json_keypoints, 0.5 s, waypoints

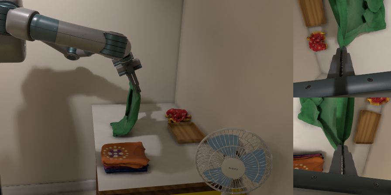R 688 -107 1085, 39 -6 -92, 91 -15 39, 4. L 727 135 1085, 39 -6 -92, -90 15 -40, 3. Base. Camera 171 -1498 1539, 36 88 -32, 93 -36 5
{"right": {"points": [642.1, -99.9, 1195.6, 677.6, -105.2, 1080.5, 699.2, -108.7, 1089.8]}, "left": {"points": [679.8, 142.6, 1194.7, 716.7, 136.9, 1080.1, 737.5, 133.5, 1089.2]}, "base": [0.0, 0.0, 0.000]}

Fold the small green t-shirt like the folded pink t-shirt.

{"right": {"points": [613.5, -94.3, 1273.1, 649.5, -100.4, 1158.1, 673.0, -104.2, 1168.6]}, "left": {"points": [651.8, 147.6, 1272.6, 690.8, 141.0, 1158.8, 708.9, 138.1, 1166.9]}, "base": [0.1, 0.0, 0.000]}
